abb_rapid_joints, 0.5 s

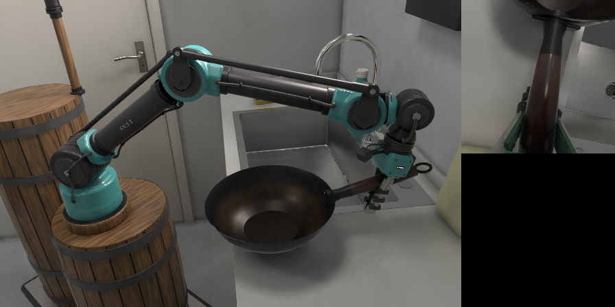R joints -28 55 101 -4 104 -19, 917 318 868, -18 -18 -97, -72 69 1, 8. Camera 1200 -434 1458, -61 62 -49, 74 67 -8
MoveAbsJ [-28.2,54.9,101.4,-4.2,103.8,-18.6], vmax, fine, tool0;
g_MoveTo 7.9;

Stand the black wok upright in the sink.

MoveAbsJ [-31.1,58.4,98.0,1.5,108.9,4.9], vmax, fine, tool0;
g_MoveTo 0.2;
